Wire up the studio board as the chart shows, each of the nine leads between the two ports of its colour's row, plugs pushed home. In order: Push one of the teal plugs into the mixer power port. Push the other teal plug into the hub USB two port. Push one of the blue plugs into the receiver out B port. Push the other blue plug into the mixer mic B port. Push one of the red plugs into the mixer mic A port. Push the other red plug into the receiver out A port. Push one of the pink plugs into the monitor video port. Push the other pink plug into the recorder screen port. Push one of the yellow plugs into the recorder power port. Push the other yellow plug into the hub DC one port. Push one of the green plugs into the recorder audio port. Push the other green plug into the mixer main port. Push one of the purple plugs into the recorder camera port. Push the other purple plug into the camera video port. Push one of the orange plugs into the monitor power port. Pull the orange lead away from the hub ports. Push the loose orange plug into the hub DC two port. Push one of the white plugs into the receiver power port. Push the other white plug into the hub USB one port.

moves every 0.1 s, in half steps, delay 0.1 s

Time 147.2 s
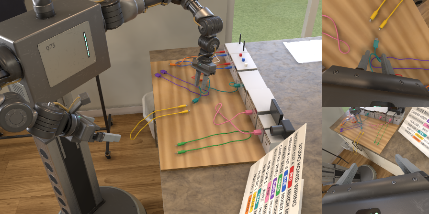C538 R449671441551566555574500432110e357598387 L532737585481597484436500577033e512639638

L491506490500482500500
L481514483500466500500
L477526481500462500500
L479538482500466500500
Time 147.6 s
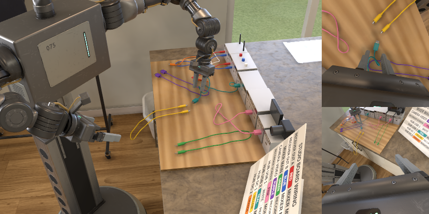C538 R449671441551566555574500432110e357598387 L529740583485597481423500564033e511640639

L487548489500476500500
L494554494500486500500
L499550497
L500540500e507520487
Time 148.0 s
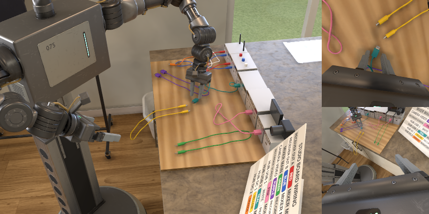C538 R449671441551566555574500432110e357598387 L527751581487597480416499554033e514642635

L500524500e505516493
L497514501500500500494
hold
L500500500498500499494
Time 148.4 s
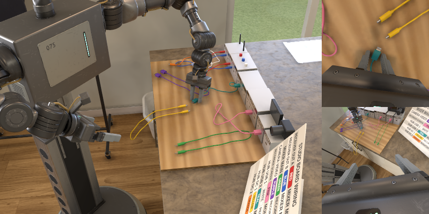C538 R449671442551566555574500432110e357598387 L527754581487597480416500554027e515644634

L500500500500500500494
L500500500500500500500
L500500500500500500494
hold
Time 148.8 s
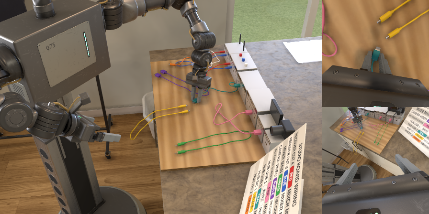C538 R449671441551566555574500432110e357598387 L527754581487597480416500554018e515644634

L500500500500500500494
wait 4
L500498500
L500488500
L499472502
L504446506500492500500
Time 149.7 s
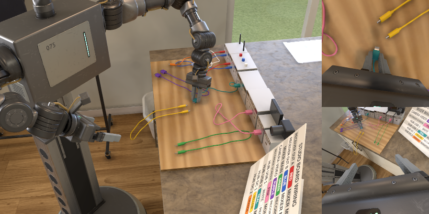C538 R449671441551566555574500432110e357598387 L527753581487597480416500554018e514643636

L512424515500478500500
L525418530500454500500
L540426550499432502500
L553452565499410502500
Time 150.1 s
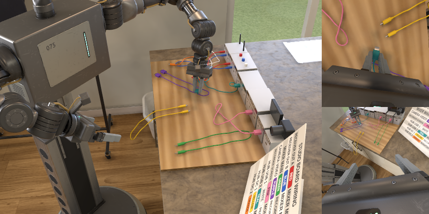C538 R449671441551566555574500432110e357598387 L531738585492597477406500534018e504640646

L563474575500396500500
L566492576500390500500e453506532
L568498577498388499500e463510525
L568500579501386498500e475508517
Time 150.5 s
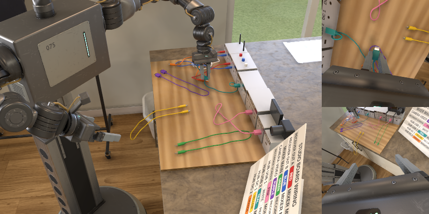C538 R449671442551566555574500432110e357598387 L544733600509597476407499463017e494640653

L567500581501386498500
L565500580501388498500
L564500578501394498500
L556504564503410499500
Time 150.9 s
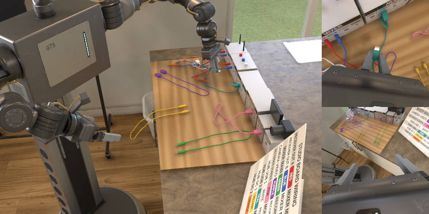C538 R449671441551566555574500432110e357598387 L557733617523597489462499407017e494640654

L547510548503430499500
L538522530503456499500
L533532516501478498500
L525540507
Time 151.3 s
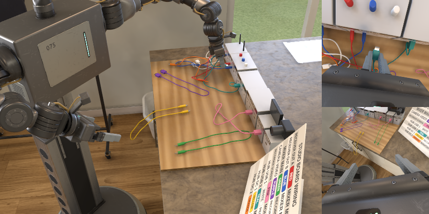C538 R449671441551566555574500432110e357598387 L566736626526597501505500400017e501640649

L522540504
L516530502500500500500
L511520500
L504508499
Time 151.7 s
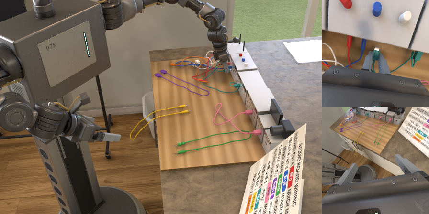C538 R449671441551566555574500432110e357598387 L571743626526597502507500400017e506641644

hold
hold
hold
hold
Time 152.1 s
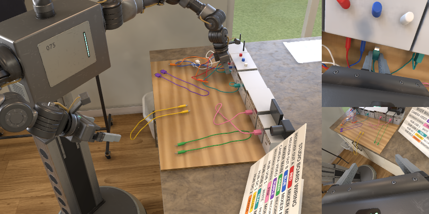C538 R449671441551566555574500432110e357598387 L571744626526597502507500400017e506641644

L503500499500500500490
L504500499
L506500500
L508500501
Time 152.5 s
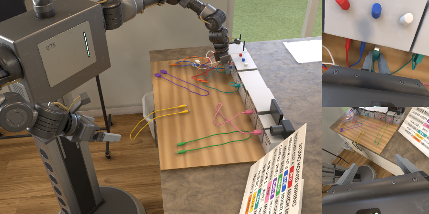C538 R449671441551566555574500432110e357598387 L572744626526597502507500400017e507641643

L510500501
L510500501
L510500501
L511500500
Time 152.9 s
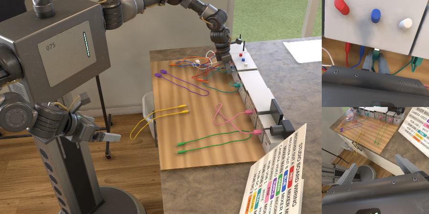C538 R449671441551566555574500432110e357598387 L574745627526597502507500400017e508641642

L513498500
L517498500
L521498501
L523498502
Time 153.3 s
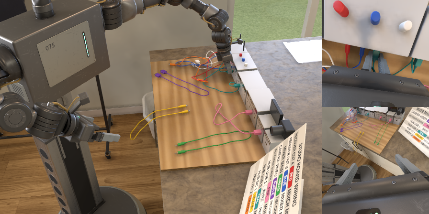C538 R449671441551566555574500432110e357598387 L574744627524597502507500400017e510642640

L525498502
L527498501
L525498500
L502502501500500500500
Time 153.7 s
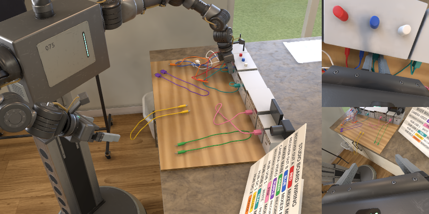C538 R448670441551566555574500432110e357598387 L575744627523597501507500400017e511642639

L504500499501500496500
hold
L504500499499500497500
hold
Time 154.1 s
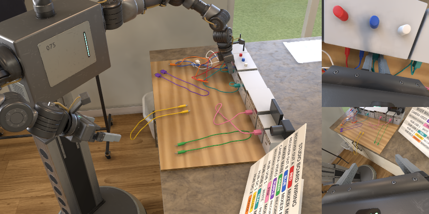C538 R449671441551566555574500432110e357598387 L575744627524597502507500400017e510642640

hold
L501498498499500496500
L495498496
hold
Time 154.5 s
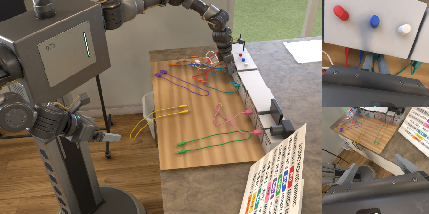C538 R450671441551566555574500432110e357598387 L575745627527596502507500400017e509641641

hold
hold
hold
hold
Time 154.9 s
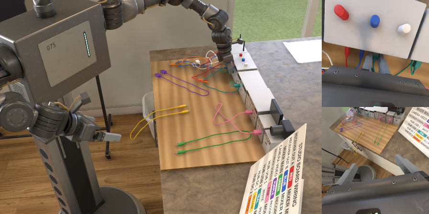C538 R450671442551566555574500432110e357598387 L575745627527596502508500400017e509641641

L498498499500500500500
hold
hold
hold
hold
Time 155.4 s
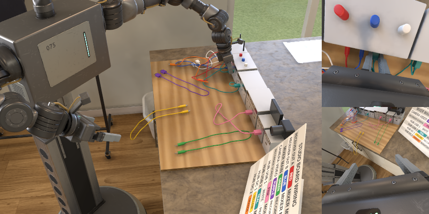C538 R449671442551566555574500432110e357598387 L575745627527596502508500400017e509641641

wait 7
L498498499500500500510
L498498499500500500508
hold
hold
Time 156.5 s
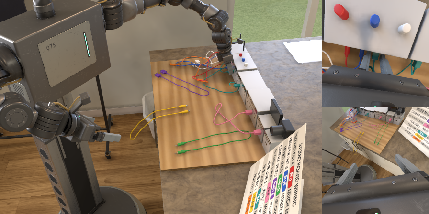C538 R449671441551566555574500432110e357598387 L575744627527596502508500400025e509641641

hold
L498490499
L494476500
L485450499499500502500
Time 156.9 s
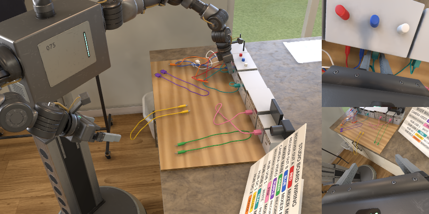C538 R450671441551566555574500432110e357598387 L575742627527596502508500400025e507641643

L475428498499500502535
L457410495
L440400496
L425408495
